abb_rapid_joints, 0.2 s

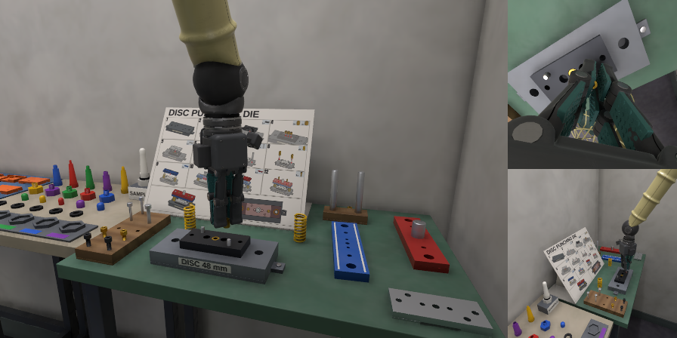R joints 158 3 -13 131 3 -27 42, 537 -335 899, 0 -1 -100, -85 -53 1, 6. Torso joints 522. Base. Camera 21 -429 1114, 97 8 -24, 8 -100 0
MoveAbsJ [158.5,3.1,-13.3,130.9,3.0,-27.2,41.8], vmax, fine, tool0;
g_MoveTo 5.6;
Set_torso [521.9];
Set_base [0.0,0.0,0.0];

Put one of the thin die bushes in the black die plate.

MoveAbsJ [157.5,1.5,-10.1,130.0,5.0,-27.3,43.5], vmax, fine, tool0;
g_MoveTo 0.0;
Set_torso [521.1];
